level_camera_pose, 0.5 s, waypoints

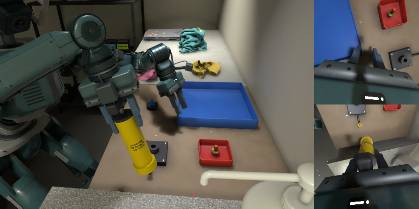R -74 300 421, 29 96 -7, 96 -28 4, 45. L 76 447 720, 37 90 -24, -54 0 -84, 33. Base. Camera 539, -1 51 86, 100 3 0
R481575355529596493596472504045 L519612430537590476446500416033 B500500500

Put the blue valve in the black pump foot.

R481575355529596493596472505036 L493612470532592480448500415033
